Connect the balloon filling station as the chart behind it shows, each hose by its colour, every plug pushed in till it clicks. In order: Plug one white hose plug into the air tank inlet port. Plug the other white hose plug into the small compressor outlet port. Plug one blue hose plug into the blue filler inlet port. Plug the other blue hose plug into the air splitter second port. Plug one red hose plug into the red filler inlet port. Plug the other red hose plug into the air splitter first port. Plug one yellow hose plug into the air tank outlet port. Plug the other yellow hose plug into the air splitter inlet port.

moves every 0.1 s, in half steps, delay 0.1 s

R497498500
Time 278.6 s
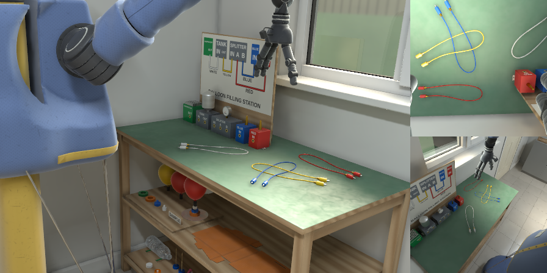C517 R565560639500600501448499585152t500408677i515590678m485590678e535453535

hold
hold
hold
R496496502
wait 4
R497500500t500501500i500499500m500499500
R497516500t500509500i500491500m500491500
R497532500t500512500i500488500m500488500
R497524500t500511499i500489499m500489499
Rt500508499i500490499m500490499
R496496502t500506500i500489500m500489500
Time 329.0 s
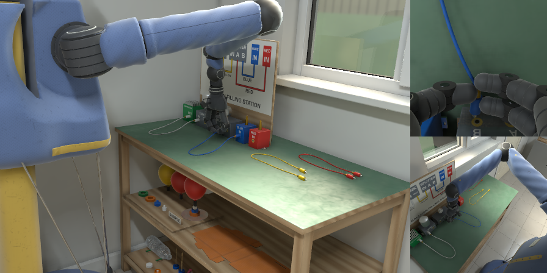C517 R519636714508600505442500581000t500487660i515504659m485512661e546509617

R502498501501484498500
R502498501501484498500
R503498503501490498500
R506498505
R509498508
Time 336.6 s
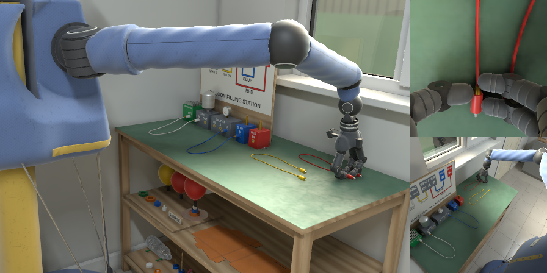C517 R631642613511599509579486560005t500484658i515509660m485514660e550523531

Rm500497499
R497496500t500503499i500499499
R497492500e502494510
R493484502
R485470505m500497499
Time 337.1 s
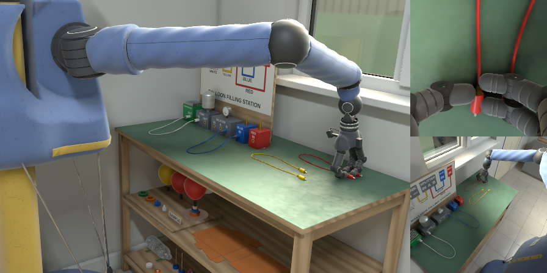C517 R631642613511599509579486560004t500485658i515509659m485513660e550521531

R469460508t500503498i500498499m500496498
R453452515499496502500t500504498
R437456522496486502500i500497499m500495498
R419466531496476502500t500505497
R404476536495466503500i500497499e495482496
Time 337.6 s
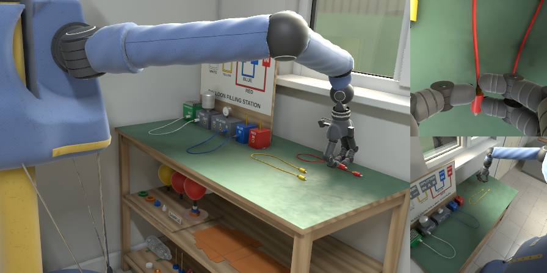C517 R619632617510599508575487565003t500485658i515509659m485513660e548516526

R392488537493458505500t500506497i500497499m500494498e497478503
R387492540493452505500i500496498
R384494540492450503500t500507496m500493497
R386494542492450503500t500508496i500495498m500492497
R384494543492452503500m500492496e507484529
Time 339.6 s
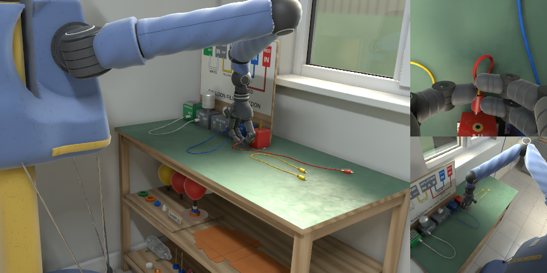C517 R544636678507600504444500583000t500486660i515506659m485513661e553507578

Rt500517488m500484491
hold
hold
hold
hold
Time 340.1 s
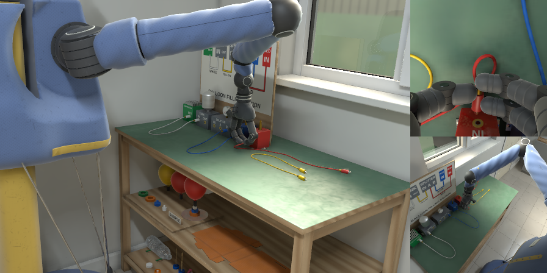C517 R545636679507600505444500583000t500486660i515505659m485513661e553507578

hold
hold
R500496503500494500500
R505494504500486500500
R507492504499484502500
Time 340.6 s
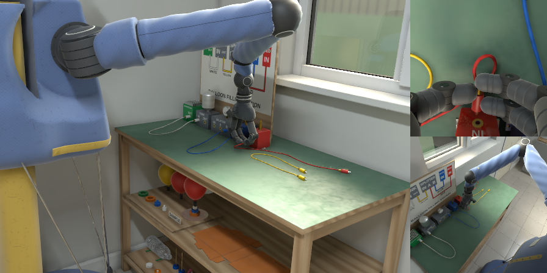C517 R545636679507600505441500581000t500486660i515505659m485513661e553507578

R507494504499486502500
R506496505
R506496508
R508496509e498496512
R508496509e498496512
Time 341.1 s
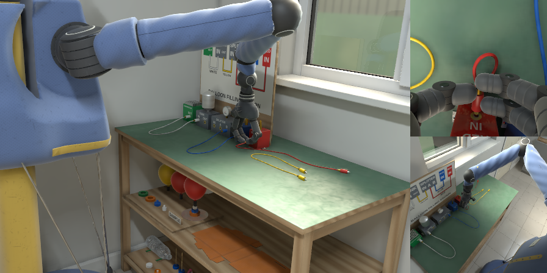C517 R548636681505600505435500576000t500487660i515505659m485513661e553506579

R509496511e499502510
R514496512e501506508
R515496513
R515496513
hold
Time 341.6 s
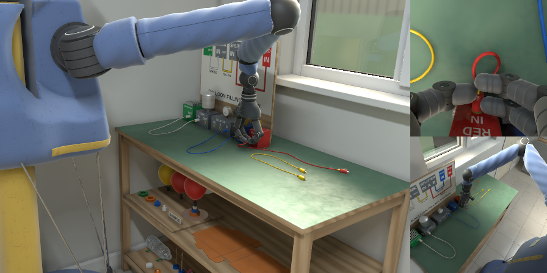C517 R550636682505600505435500576000t500487660i515505659m485513661e553506581

hold
R503496505t500515490i500492495m500485492
R497496500t500505494i500502498m500494495
Rt500495498i500512501m500505498
Rt500490500i500515501m500508499
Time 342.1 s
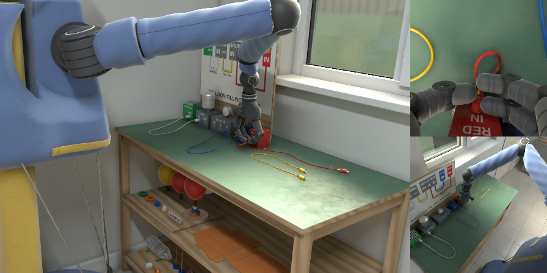C517 R550636682505600505435500576007t500484658i515512659m485515659e553506580

Rt500489502i500515502m500509500
Rt500494501i500508501
Ri500502500m500502500
Rt500501499
R497494500
R496490499
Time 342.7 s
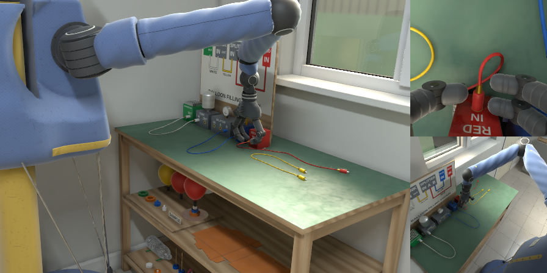C517 R550635682505600505435500576023t500477659i515522660m485522660e553506580

R491484495
R487474491497500500500
R473468482495502503500
R457466471494506508500
R456472452494512508500e498488469
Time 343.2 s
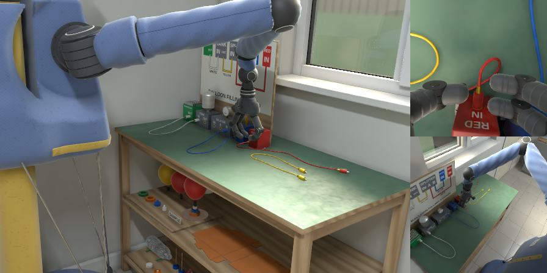C517 R545630679504600503436500577022t500477659i515522660m485522660e552502577

R471480436495520506500e499492449
R494486424496526505500e500502429
R524494413497532503500e499508412
R549498405499534502500e496516400
R563498404500534500500e492516396
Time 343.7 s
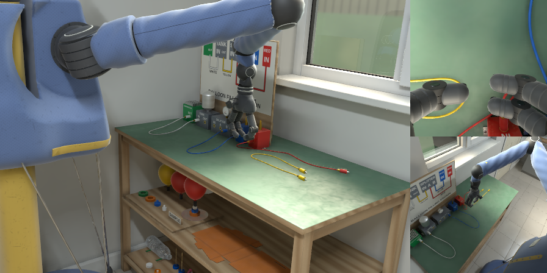C517 R546627656500600500458500591022t500477659i515522660m485522660e551502556

R574496410500534500500e488516409
R582494423498534499500e489514427
R589492439497534500500e492512448
R600492457497534500500e496510471
R608490471498534499500e501510493
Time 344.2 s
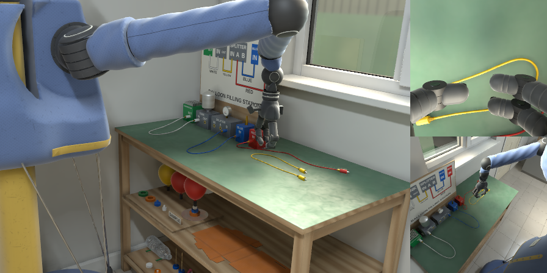C517 R570626637499600500489499599022t500477659i515522660m485522660e549505538

R616488475498534499500e503508505
R616488478500534497500e505508515
R618488479498534496500
R612488480498534496500
R613490481500534497500
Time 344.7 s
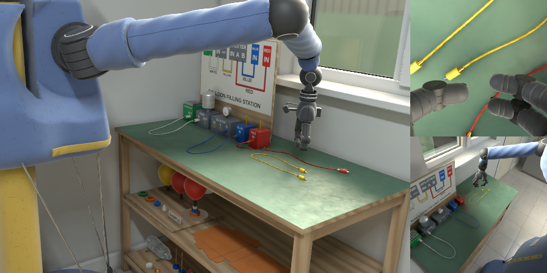C517 R599624631499600500518500598022t500477659i515522660m485522660e550507541

R602494479500530497500e512514539
R582500478500526497500e510512535
R559500480500520497500
R536504483498512496500
R516502490498506496500
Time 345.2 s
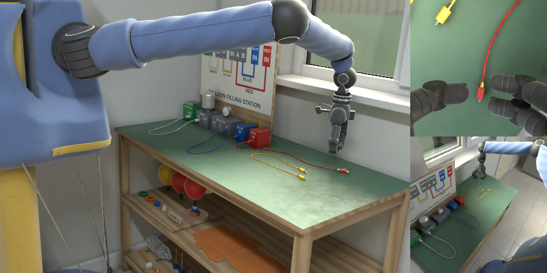C517 R623624625499600500542500591022t500477659i515522660m485522660e552509548

R504500498
hold
hold
hold
R497496500
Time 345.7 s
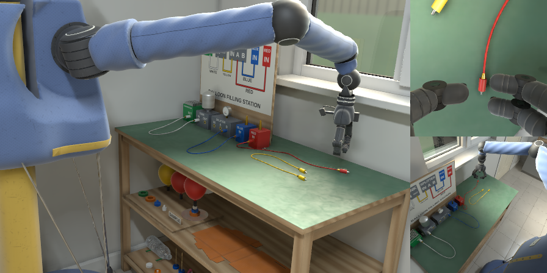C517 R625625624500600500543500590022t500477659i515522660m485522660e552510548

hold
R499504502500502500500
R500516503
R503528503500502500500
R505536504500504500500
R506540505
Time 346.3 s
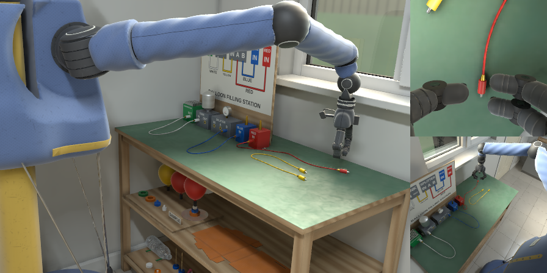C517 R626630624500600500545500589022t500477659i515522660m485522660e553514550

R506538505501504498500
R503536503
R502534501t500504500i500496500m500496500e505522515
R500526503t500505500i500495500m500495500
R499516502i500495500m500495500
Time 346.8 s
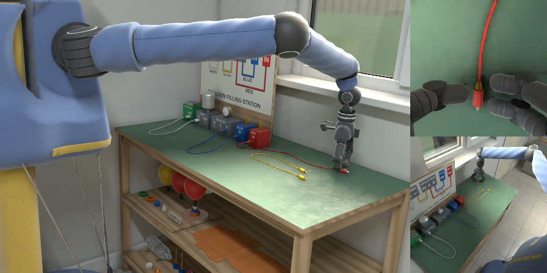C517 R627641625500600500547500588017t500480659i515519660m485519660e554519553

Rt500503500i500495500m500495500
R498498499t500503500i500495500m500495500
Rt500503500i500495500m500495500
Rt500501500i500495500m500495500
Rt500498500i500495500m500501500
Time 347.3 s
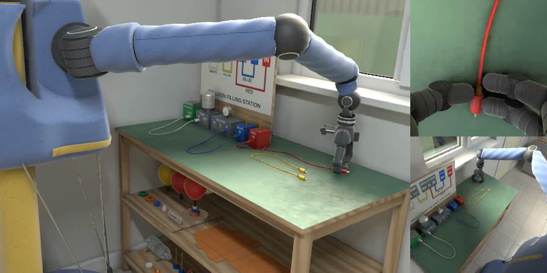C517 R628642625500600500547500588007t500484659i515512660m485513661e554520552

Ri500495500
R497498500t500499499i500495499
Ri500495500
Ri500495500
Rt500503499i500500499m500498499
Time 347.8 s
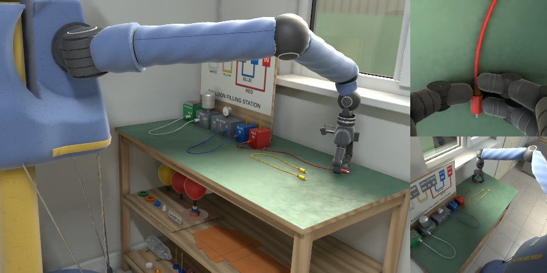C517 R628643625500600500547500588006t500481659i515505660m485515660e554520552

Rt500506498i500499498m500496498
Rt500505499
R497492500t500506498i500497498m500495498
R497488500t500507496i500495497m500493497
R490480499t500508496m500492497
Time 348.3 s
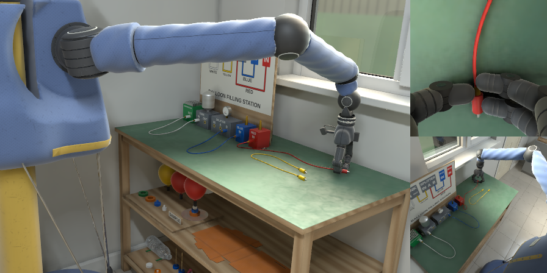C517 R628642625500600500547500588003t500484658i515506659m485515660e554519552

R483470499i500494497
R468458494500498500500t500509495i500493496m500491495
R452450491499494502500t500511495i500492496m500489495
R435452487497480500500t500511494
R419460484497464500500t500512493i500491495m500488494e483468452
